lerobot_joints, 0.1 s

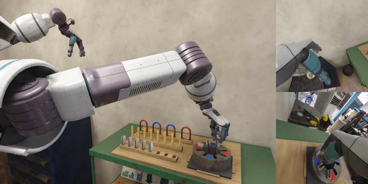R joints -53 129 32 64 95 -86 135, 684 -718 126, 1 2 -100, -64 -77 -2, 2, tips 22 41 153, 24 72 155, 9 56 79. L joints 129 41 -81 88 -100 90 -134, 774 181 590, 0 0 -100, -100 0 0, 119, tips 21 14 152, 30 -130 154, 6 -130 154. Torso joints 528. Base. Camera -310 -597 582, 93 30 -20, 30 -95 -3
{"right_j1.pos": -53.3, "right_j2.pos": 128.8, "right_j3.pos": 32.4, "right_j4.pos": 64.1, "right_j5.pos": 95.3, "right_j6.pos": -85.7, "right_j7.pos": 135.2, "right_grip.pos": 2, "right_thumb_x.pos": 21.7, "right_thumb_y.pos": 41.3, "right_thumb_z.pos": 153.1, "right_index_x.pos": 24.1, "right_index_y.pos": 71.8, "right_index_z.pos": 154.7, "right_middle_x.pos": 8.9, "right_middle_y.pos": 56.0, "right_middle_z.pos": 78.8, "left_j1.pos": 129.4, "left_j2.pos": 40.6, "left_j3.pos": -80.9, "left_j4.pos": 87.8, "left_j5.pos": -100.2, "left_j6.pos": 90.0, "left_j7.pos": -133.6, "left_grip.pos": 100, "left_thumb_x.pos": 21.5, "left_thumb_y.pos": 13.6, "left_thumb_z.pos": 151.9, "left_index_x.pos": 29.9, "left_index_y.pos": -129.6, "left_index_z.pos": 153.6, "left_middle_x.pos": 5.8, "left_middle_y.pos": -130.1, "left_middle_z.pos": 154.5, "t1.pos": 527.8, "forward.pos": 0.0, "left.pos": 0.0, "turn_left.pos": 0.0}

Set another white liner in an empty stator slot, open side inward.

{"right_j1.pos": -55.0, "right_j2.pos": 129.4, "right_j3.pos": 32.4, "right_j4.pos": 63.6, "right_j5.pos": 95.4, "right_j6.pos": -84.7, "right_j7.pos": 136.0, "right_grip.pos": 0, "right_thumb_x.pos": 23.2, "right_thumb_y.pos": 50.3, "right_thumb_z.pos": 150.9, "right_index_x.pos": 25.3, "right_index_y.pos": 63.2, "right_index_z.pos": 151.9, "right_middle_x.pos": 8.9, "right_middle_y.pos": 56.1, "right_middle_z.pos": 78.9, "left_j1.pos": 129.3, "left_j2.pos": 40.6, "left_j3.pos": -80.9, "left_j4.pos": 87.7, "left_j5.pos": -100.2, "left_j6.pos": 89.9, "left_j7.pos": -133.7, "left_grip.pos": 100, "left_thumb_x.pos": 21.5, "left_thumb_y.pos": 13.6, "left_thumb_z.pos": 151.9, "left_index_x.pos": 29.9, "left_index_y.pos": -129.6, "left_index_z.pos": 153.6, "left_middle_x.pos": 5.8, "left_middle_y.pos": -130.1, "left_middle_z.pos": 154.5, "t1.pos": 528.1, "forward.pos": -0.1, "left.pos": -0.1, "turn_left.pos": 0.0}
